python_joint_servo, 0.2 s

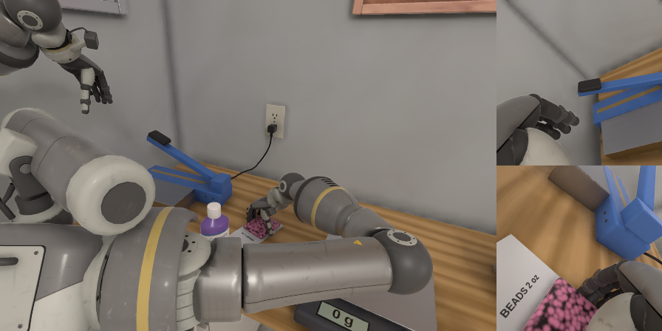R joints 128 89 -90 115 101 -49 -24, 637 -341 816, 1 0 -100, 71 70 1, 75, tips 13 -6 105, 17 81 105, 3 81 105, -11 82 102, -22 73 92. L joints 169 26 -63 105 95 -115 80, 579 39 1197, 0 0 -100, -100 0 0, 81, tips 13 10 103, 18 -89 104, 3 -89 105, -11 -90 102, -24 -88 86. Torso joints 63. Camera -14 -283 1331, 90 -3 -43, -2 -100 2
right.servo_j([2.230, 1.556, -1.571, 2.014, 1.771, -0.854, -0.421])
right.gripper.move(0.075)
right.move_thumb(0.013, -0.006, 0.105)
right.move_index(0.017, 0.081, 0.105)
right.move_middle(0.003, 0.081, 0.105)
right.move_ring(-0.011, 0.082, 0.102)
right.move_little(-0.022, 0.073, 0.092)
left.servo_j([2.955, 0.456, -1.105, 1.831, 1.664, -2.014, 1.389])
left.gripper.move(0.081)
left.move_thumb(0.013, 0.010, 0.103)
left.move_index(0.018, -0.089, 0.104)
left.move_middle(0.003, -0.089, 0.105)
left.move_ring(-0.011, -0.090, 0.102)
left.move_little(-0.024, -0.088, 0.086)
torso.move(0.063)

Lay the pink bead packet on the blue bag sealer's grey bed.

right.servo_j([2.244, 1.560, -1.546, 2.018, 1.782, -0.888, -0.411])
right.gripper.move(0.060)
right.move_thumb(0.013, 0.001, 0.106)
right.move_index(0.017, 0.077, 0.106)
right.move_middle(0.003, 0.077, 0.106)
right.move_ring(-0.011, 0.081, 0.102)
right.move_little(-0.023, 0.076, 0.091)
left.servo_j([2.955, 0.457, -1.105, 1.832, 1.664, -2.014, 1.389])
